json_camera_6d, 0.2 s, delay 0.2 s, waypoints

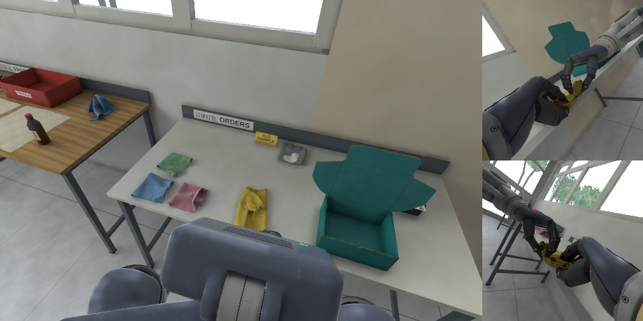R 67 335 985, -54 25 81, -43 -90 -1, 7, tips 16 39 122, 21 60 124, 4 61 125, -13 59 122, -27 61 110. L 6 334 990, 60 40 69, -63 77 11, 1, tips 16 -39 123, 21 -54 124, 4 -56 124, -12 -52 122, -28 -54 109. Base. Camera 923, 4 -75 -66
{"right": {"position": [0.067, 0.335, 0.985], "rotation": [-0.727, 0.349, -0.590, -0.427, -0.904, -0.008], "gripper": 0.007, "thumb": [0.016, 0.039, 0.122], "index": [0.021, 0.060, 0.124], "middle": [0.004, 0.061, 0.125], "ring": [-0.013, 0.059, 0.122], "little": [-0.027, 0.061, 0.110]}, "left": {"position": [0.006, 0.334, 0.990], "rotation": [0.484, 0.503, -0.716, -0.633, 0.766, 0.110], "gripper": 0.001, "thumb": [0.016, -0.039, 0.123], "index": [0.021, -0.054, 0.124], "middle": [0.004, -0.056, 0.124], "ring": [-0.012, -0.052, 0.122], "little": [-0.028, -0.054, 0.109]}, "base": [0.000, 0.000, 0.000]}

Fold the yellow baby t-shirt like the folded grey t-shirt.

{"right": {"position": [0.068, 0.336, 0.985], "rotation": [-0.728, 0.349, -0.590, -0.427, -0.904, -0.009], "gripper": 0.009, "thumb": [0.016, 0.039, 0.123], "index": [0.021, 0.061, 0.125], "middle": [0.004, 0.061, 0.124], "ring": [-0.013, 0.058, 0.122], "little": [-0.027, 0.059, 0.110]}, "left": {"position": [0.006, 0.333, 0.990], "rotation": [0.485, 0.507, -0.712, -0.638, 0.762, 0.108], "gripper": 0.000, "thumb": [0.016, -0.041, 0.122], "index": [0.021, -0.052, 0.123], "middle": [0.004, -0.055, 0.124], "ring": [-0.012, -0.052, 0.122], "little": [-0.028, -0.054, 0.109]}, "base": [0.000, 0.000, 0.000]}
